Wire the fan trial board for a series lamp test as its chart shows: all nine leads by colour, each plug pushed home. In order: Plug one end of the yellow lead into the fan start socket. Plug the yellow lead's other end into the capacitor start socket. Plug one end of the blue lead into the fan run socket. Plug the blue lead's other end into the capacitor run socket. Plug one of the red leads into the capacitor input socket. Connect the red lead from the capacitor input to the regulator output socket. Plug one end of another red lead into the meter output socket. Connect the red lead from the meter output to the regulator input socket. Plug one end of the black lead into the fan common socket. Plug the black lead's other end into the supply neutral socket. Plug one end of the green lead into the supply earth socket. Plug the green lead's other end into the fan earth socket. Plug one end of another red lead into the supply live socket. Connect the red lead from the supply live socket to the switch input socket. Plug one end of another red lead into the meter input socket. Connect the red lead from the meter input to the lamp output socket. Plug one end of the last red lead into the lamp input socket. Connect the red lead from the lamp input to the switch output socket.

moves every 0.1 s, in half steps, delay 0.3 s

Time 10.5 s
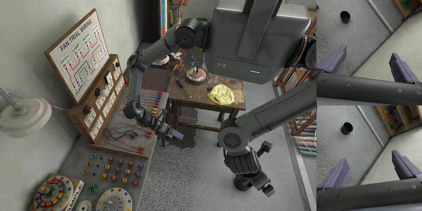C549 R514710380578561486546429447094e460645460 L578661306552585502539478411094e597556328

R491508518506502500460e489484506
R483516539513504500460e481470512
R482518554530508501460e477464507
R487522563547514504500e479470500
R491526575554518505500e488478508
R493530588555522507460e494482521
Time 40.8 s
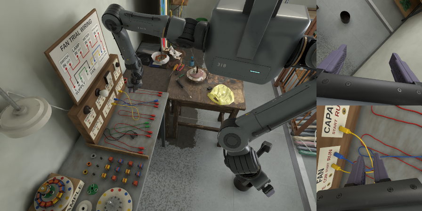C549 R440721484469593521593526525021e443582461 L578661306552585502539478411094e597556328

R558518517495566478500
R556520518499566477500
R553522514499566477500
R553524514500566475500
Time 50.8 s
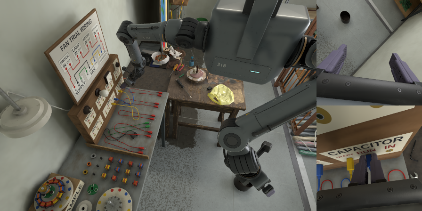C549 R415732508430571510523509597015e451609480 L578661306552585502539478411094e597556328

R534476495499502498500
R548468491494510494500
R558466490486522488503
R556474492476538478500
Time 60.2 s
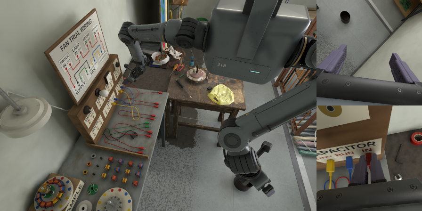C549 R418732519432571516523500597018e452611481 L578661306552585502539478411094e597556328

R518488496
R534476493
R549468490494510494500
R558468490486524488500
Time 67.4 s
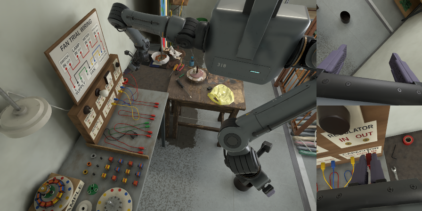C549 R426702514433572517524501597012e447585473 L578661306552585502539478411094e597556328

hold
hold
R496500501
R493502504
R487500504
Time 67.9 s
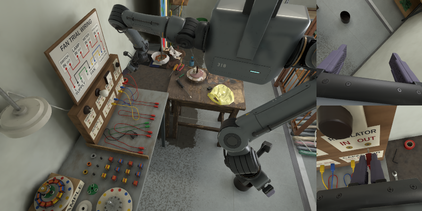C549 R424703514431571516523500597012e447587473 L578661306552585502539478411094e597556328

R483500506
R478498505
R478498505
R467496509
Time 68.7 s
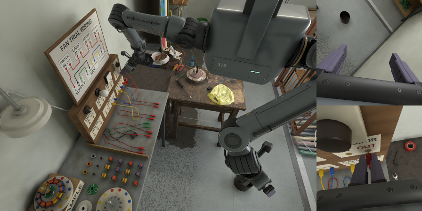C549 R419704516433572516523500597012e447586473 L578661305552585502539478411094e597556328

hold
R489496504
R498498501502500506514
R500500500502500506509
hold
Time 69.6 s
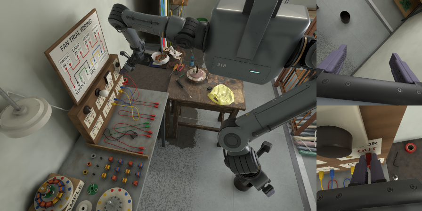C549 R418704516432571516523500597017e447586473 L578661306552585502539478411094e597556328

R515492489
R529488474
R536496450495504497500
R537506431488510495500
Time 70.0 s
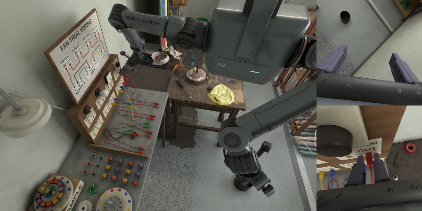C549 R418703516431571516523500597021e447586473 L578661306552585502539478411094e597556328

R535514421475522493500
R534520416461536490500
R532524416455544485500
R530524419457548484500
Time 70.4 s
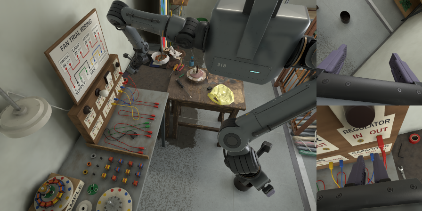C549 R426703504434573516529506596021e447582472 L578661306552585502539478411094e597556328

R530526419462550485500
R532528416465552484500
R532528416469554481500
R532530418470556480500
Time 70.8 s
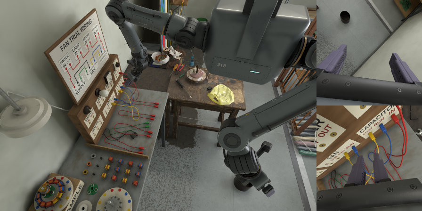C549 R433708486446584511560529575021e447576470 L578661306552585502539478411094e597556328

R533530420475558481500
R535530419479558480500
R531530421481558479500
R532530422482560478500
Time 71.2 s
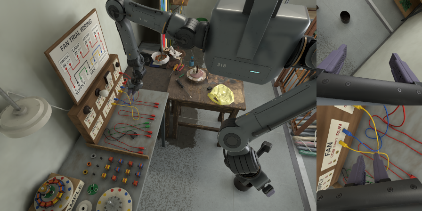C549 R440715467462592509587533536021e448574472 L578661306552585502539478411094e597556328

R530530425484562476500
R530530425488562475500
R529528428491564473500
R528528430493564473500
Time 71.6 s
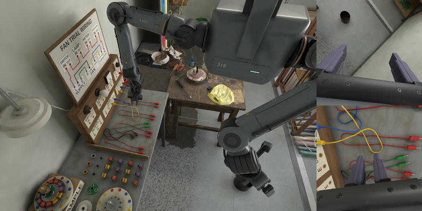C549 R447721450481598507597520489021e447582473 L578661306552585502539478411094e597556328

R525528435495564470500
R526528439498564467500
R523526442502564466500
R521526447505564465500
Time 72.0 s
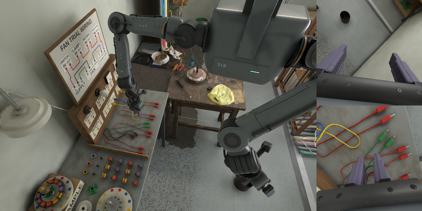C549 R454728434505600504583498444021e446593471 L578661306552585502539478411094e597556328

R518524452507564464500
R517524455510562461500
R515524462514558458500
R512522465516556457500e508560466
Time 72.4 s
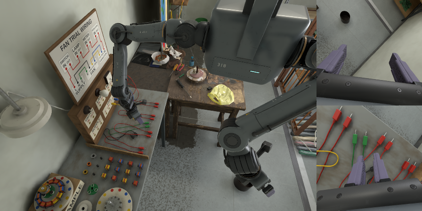C549 R459733422531595497544483412021e445605467 L578661306552585502539478411094e597556328

R509520470519552460500
R508522472517544463500
R508526479514532470500
R506526486508520480500
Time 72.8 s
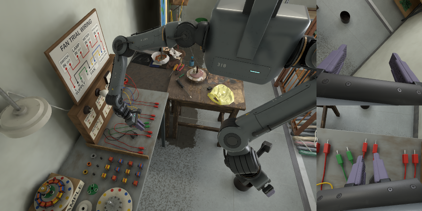C549 R461738413556582487496488401021e447618461 L578661306552585502539478411094e597556328

R503516491503510491500
hold
hold
R499500503
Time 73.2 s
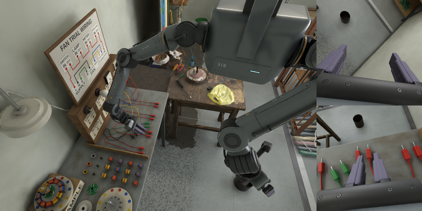C549 R463744409568571481473500404021e450631453 L578661306552585502539478411094e597556328

hold
hold
R518510498503496501500
R534522495503494501500
R535528493
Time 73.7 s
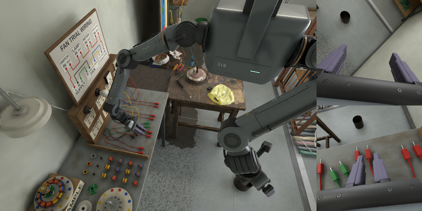C549 R463744409568570480473500404021e450632452 L578661306552585502539478411094e597556328

R523528494
R512524498
R504518501500500500479
R502510499
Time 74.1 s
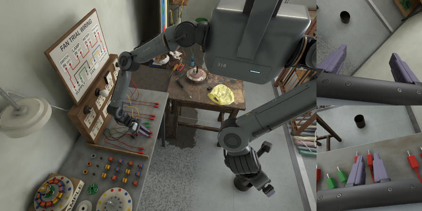C549 R469748408568571483475501403021e452634451 L578661306552585502539478411094e597556328

hold
hold
hold
hold
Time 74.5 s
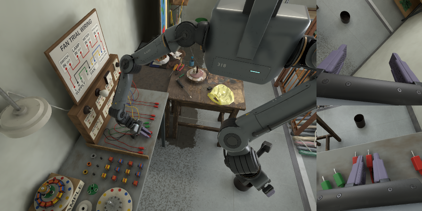C549 R470752408568571483475501403013e453638449 L578661306552585502539478411094e597556328

R498496501
R496480506498498501500
R493462511497494503500
R488456521490478509500
R485458526480462517500
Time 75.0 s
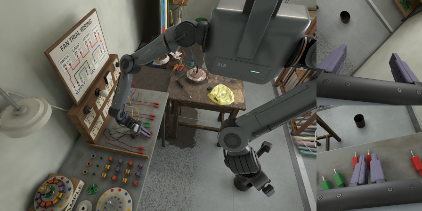C549 R470751408568571483475500403012e453637449 L578661306552585502539478411094e597556328

R484464528476448523500
R481468531474440523500
R479470532473436521500
R478470537473434521500
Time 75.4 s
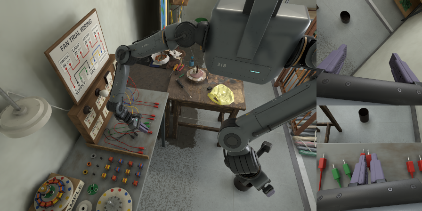C549 R467742413564576489497489401012e449628456 L578661306552585502539478411094e597556328

R476470542475434521500
R472468543477436520500
R470468543476436518500
R467468548478434518500
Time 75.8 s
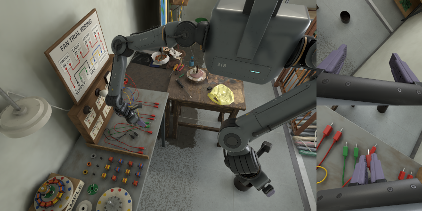C549 R463735420552585501547473416012e446617460 L578661306552585502539478411094e597556328

R466468551480434517500
R464466552483434518500
R462464552485434519500
R461466555487434519500
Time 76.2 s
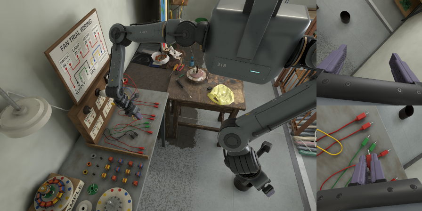C549 R456728430537593508584471454012e445605466 L578661306552585502539478411094e597556328

R460466557488434521500
R458464558490436522500e519432532
R458464558493438525500e522434529
R458466558497438528500e521434520
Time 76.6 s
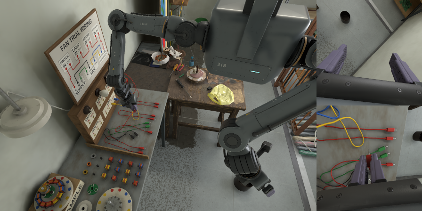C549 R447720442517598512598482504012e446591472 L578661306552585502539478411094e597556328

R458466560501438529500
R456466558506438532500
R456468558512440536500
R457470556516442537500
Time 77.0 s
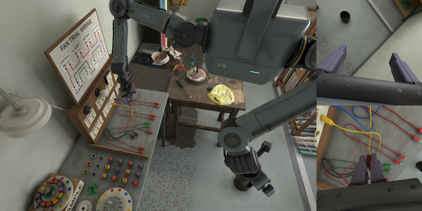C549 R438713455492599510587502550012e450576478 L578661306552585502539478411094e597556328

R457474554521446539500
R458478552527452544500
R461482548533460542500
R461488542533468536500
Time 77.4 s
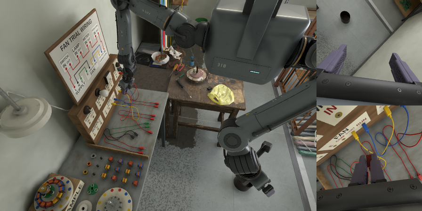C549 R428706468462592510554513583012e453567478 L578661306552585502539478411094e597556328

R461498534524480524500
R464508526515490514500
R479508513
hold
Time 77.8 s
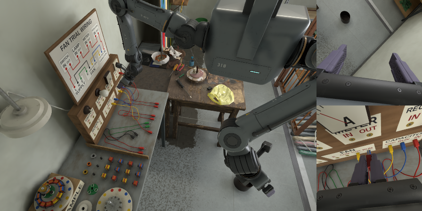C549 R419702478435574515526503597012e451571476 L578661306552585502539478411094e597556328

R500500500
hold
hold
R494500502
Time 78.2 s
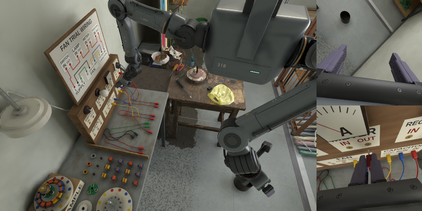C549 R415703480431571516523500597012e450574476 L578661306552585502539478411094e597556328

R487500504
R483500506
R480500504
R478498505
R478498505
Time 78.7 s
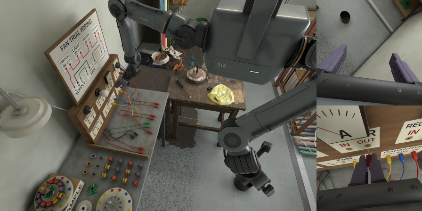C549 R414703481431571516523500597012e450574476 L578661306552585502539478411094e597556328

R473496507
R469496508
R471496507
hold
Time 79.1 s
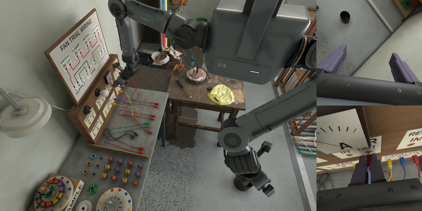C549 R410703482432571516523500597012e450574476 L578661306552585502539478411094e597556328

hold
hold
hold
hold
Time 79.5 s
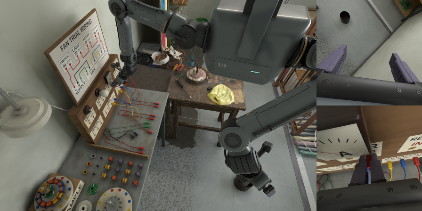C549 R409703482433572516523500597012e450573476 L578661306552585502539478411094e597556328

R490496501
R498498501502500506514
R500498500501500504509
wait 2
R504500499
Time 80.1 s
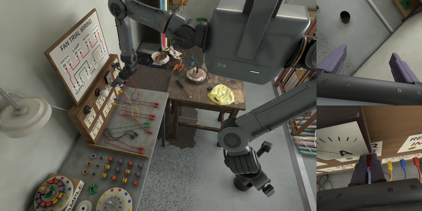C549 R409703482432572516523500597012e450574476 L578661306552585502539478411094e597556328

R518492492
R534484483500498500504
R548486468503492495500
R556494452504484486500
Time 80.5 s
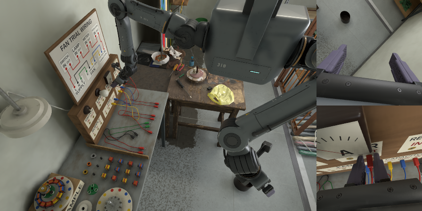C549 R409703482431571516523500597021e450574476 L578661306552585502539478411094e597556328

R555502444507466475500
R549512444508450466500e505474496
R547520445507442464500
R549524442506438467500
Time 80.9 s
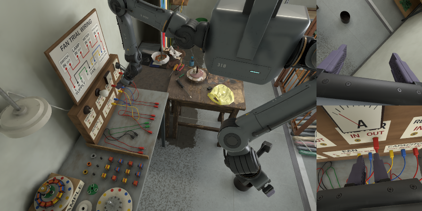C549 R420700474436576511514497599021e451570475 L578661306552585502539478411094e597556328

R550528440503436470500
R548532440498436475500
R546536441495436478500
R546538441494436481500
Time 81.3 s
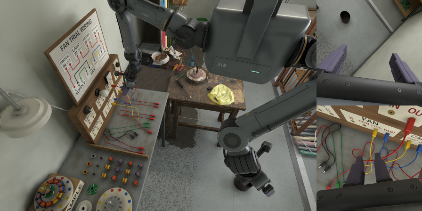C549 R431705461456590492468493594025e451566474 L578661306552585502539478411094e597556328

R546540441493434485500
R547540445490434489500
R545542445486436490500
R543544446485436492500
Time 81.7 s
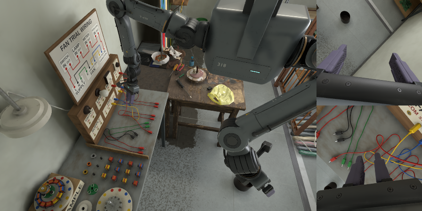C549 R441713448480594473427504568025e449571473 L578661306552585502539478411094e597556328

R543544450484434495500
R541542453480434496500
R538542456478436497500
R537544459477436499500
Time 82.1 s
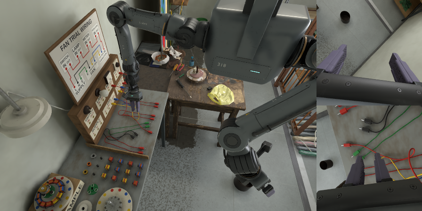C549 R451723436503591459404514523025e447582472 L578661306552585502539478411094e597556328

R534542462473436500500
R529538467471436501500
R526536475472442503500
R520534479472450503500
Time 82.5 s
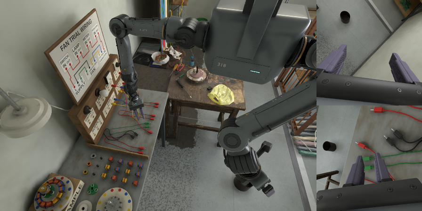C549 R460732426527583451405515472025e446596472 L578661306552585502539478411094e597556328

R518534484479462500500
R513532487487476500500
R506520494494490500500
R502508499498498501500
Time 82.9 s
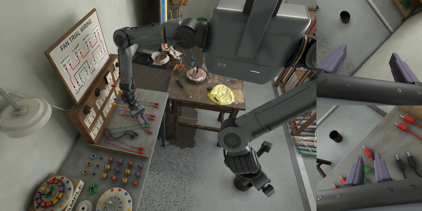C549 R465740421547573450425503434025e448611471 L578661306552585502539478411094e597556328

hold
hold
R513510489
R527520479501502502500
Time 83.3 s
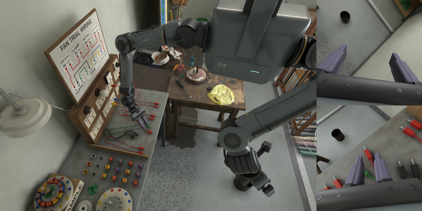C549 R466744420551571450430500429025e449618469 L578661306552585502539478411094e597556328

R528528476
R518530484500502500500
R508524491
R503516497500500500475
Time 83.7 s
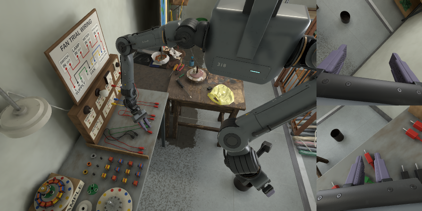C549 R470747417550571450429500429025e450620469 L578661306552585502539478411094e597556328

R500510500
hold
hold
hold
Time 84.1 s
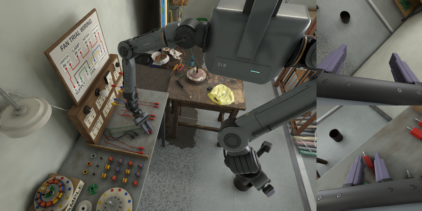C549 R472751415550571450429500429024e451625467 L578661306552585502539478411094e597556328

hold
R500496500
R497480505
R494462514503504501500
